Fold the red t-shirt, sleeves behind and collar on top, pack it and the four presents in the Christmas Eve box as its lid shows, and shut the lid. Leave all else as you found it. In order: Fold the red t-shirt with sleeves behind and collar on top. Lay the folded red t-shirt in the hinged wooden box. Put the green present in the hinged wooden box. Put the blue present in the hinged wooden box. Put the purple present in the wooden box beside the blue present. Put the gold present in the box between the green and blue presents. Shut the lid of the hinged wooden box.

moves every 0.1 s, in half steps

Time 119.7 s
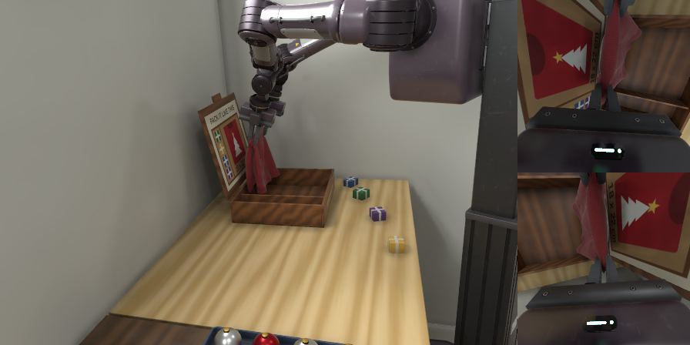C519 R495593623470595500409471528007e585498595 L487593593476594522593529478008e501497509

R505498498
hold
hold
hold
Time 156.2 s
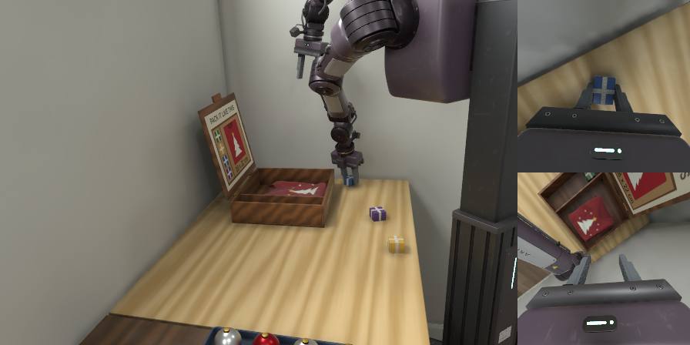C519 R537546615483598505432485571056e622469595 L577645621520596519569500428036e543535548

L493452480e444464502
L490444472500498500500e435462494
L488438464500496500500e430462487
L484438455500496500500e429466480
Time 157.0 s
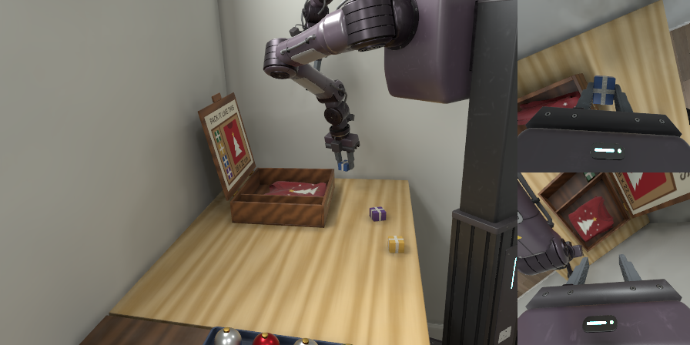C519 R537546615483598505431485571056e622469595 L568624603518596521575501434036e512520539

L454486441498486499500e445490454
L450490446500488500500e449490452
L448492445500488500500e452492449
L447492446500488500500e454490446
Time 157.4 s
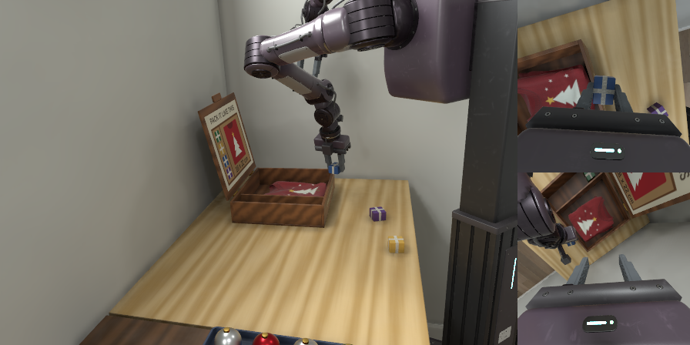C519 R537546615483598505431485571056e622469595 L556621591516596523581500442036e500518528

L447496446500488500500e461492447
L446498448500488500500e463488446
L446498448500486500500
L446498448500488500500
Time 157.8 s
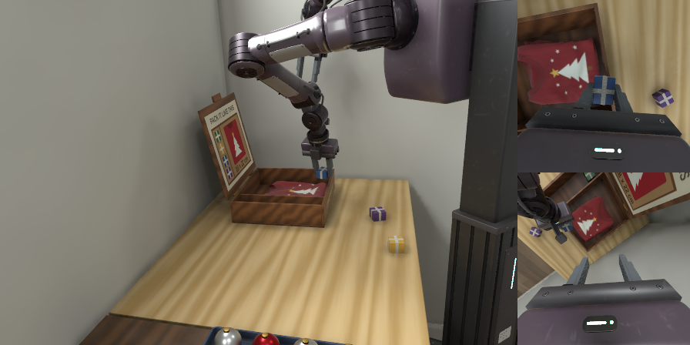C519 R537546615483598505431485571056e622469595 L544621579514596525587500450036e490515515

L443502449498488499500
L443502451500488500500
L444502452500490500500
L444502452499488502500e484484446
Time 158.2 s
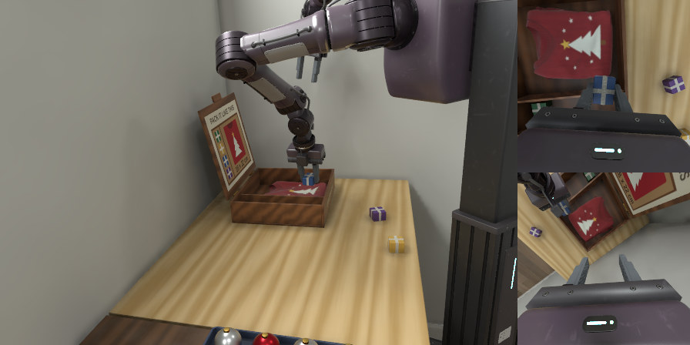C519 R537546615483598505431485571056e622469595 L530622568512596526591500458036e485514499

L443502453499488502500
L440504459500486500500
L442510460500484500500
L457520474500486500500
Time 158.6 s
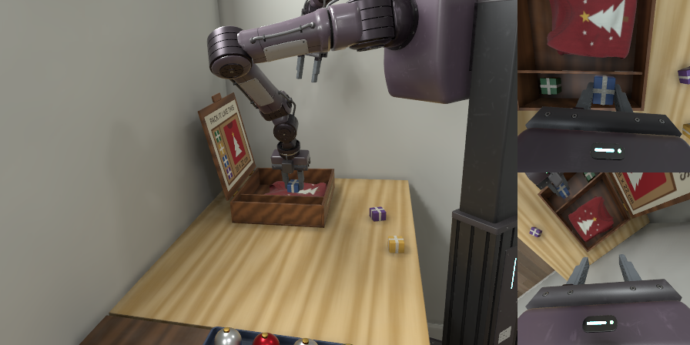C519 R537546615483598505431485571056e622469595 L517623559509596527595500468036e483511486

L475528491500492500500
L488528501500496500500
L499522502
L502512501
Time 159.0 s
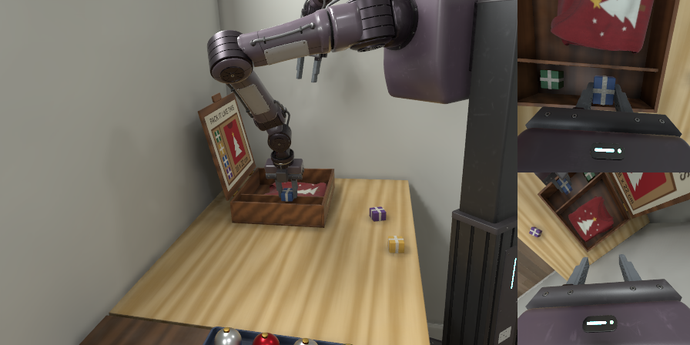C519 R537546615483598505431485571056e622469595 L513629558508596527596499472036e483514486

hold
hold
L503496499
hold
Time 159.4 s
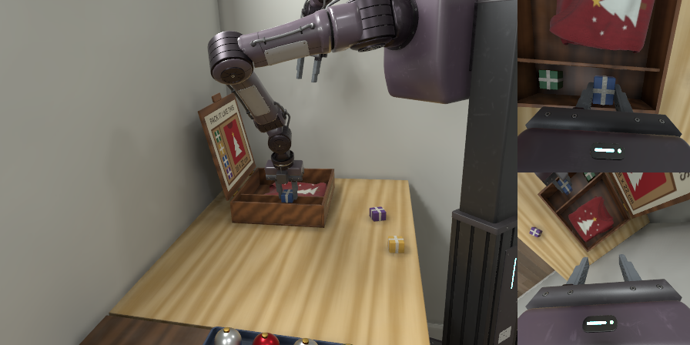C519 R537546615483598505431485571056e622469595 L513630558508596527596500472036e483514487

hold
L504498502
L504498505
L505500503
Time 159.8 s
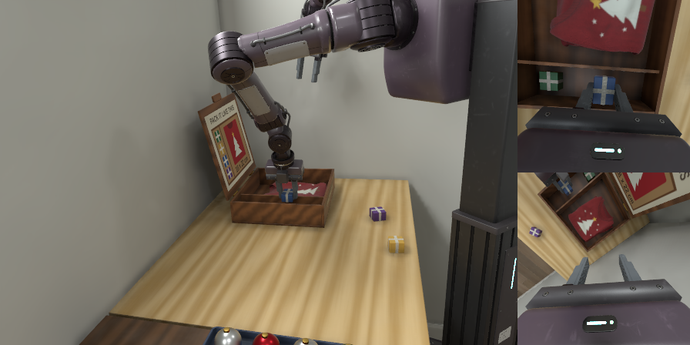C519 R537546615483598505431485571056e622469595 L513630559508596527596500472036e483514487

hold
L503498499
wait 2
L503504499
L503514499
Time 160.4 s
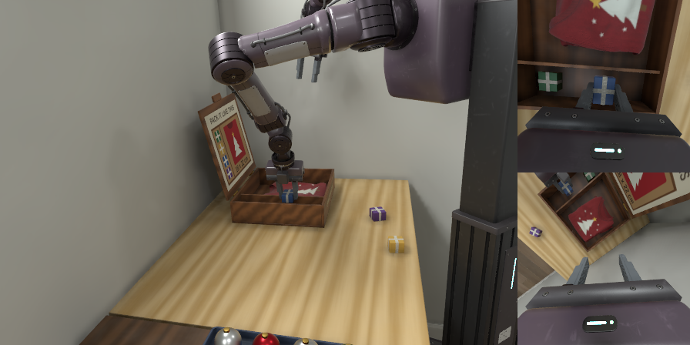C519 R537546615483598505431485571056e622469595 L513631559508596527596500472036e483515488

L503526499
L501536498499500502500e506516526
L502540496e507518529
L503540499
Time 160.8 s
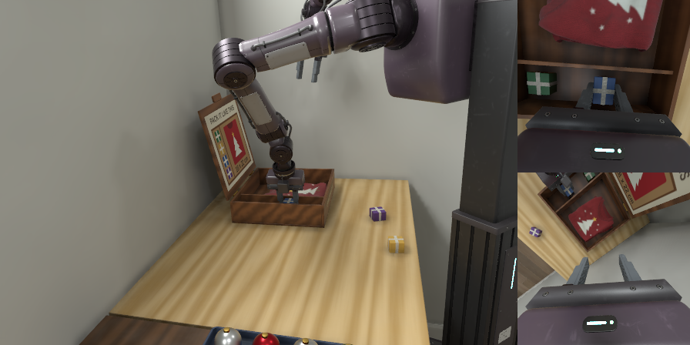C519 R537546615483598505431485571056e622469595 L513639559508596526596500472036e484518492

L504532497
L501522498
L503512499
hold
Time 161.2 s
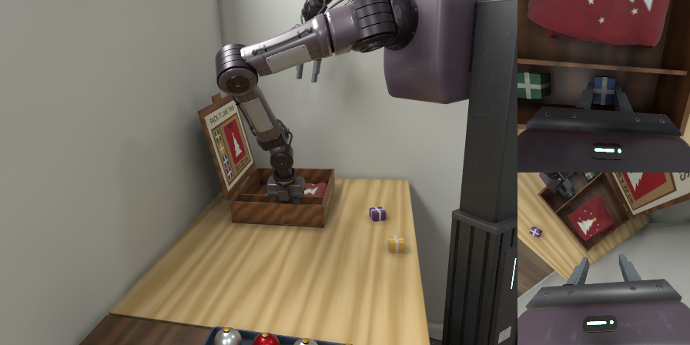C519 R537546615483598505431485571056e622469595 L514644559508596526596500472036e485521494

hold
hold
hold
L502498496
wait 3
L501500498
